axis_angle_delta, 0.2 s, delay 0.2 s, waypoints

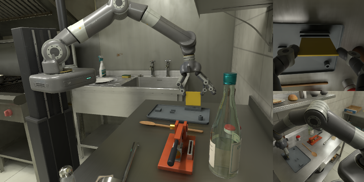R 630 406 110, 14 -3 -99, 98 16 13, 73, tips 0 -50 175, 30 105 171, 0 47 177, -30 105 171. Camera 902 -577 389, -53 81 -25, 84 53 -5

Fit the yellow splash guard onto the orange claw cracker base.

position: 1.5 -6.1 6.3; rotation: 0.23 -0.51 -0.83 15.2; gripper: 5.9; thumb: 0.0 3.1 -0.7; index: 0.0 -0.5 0.3; middle: 0.0 -4.4 -1.3; ring: 0.0 -0.5 0.3
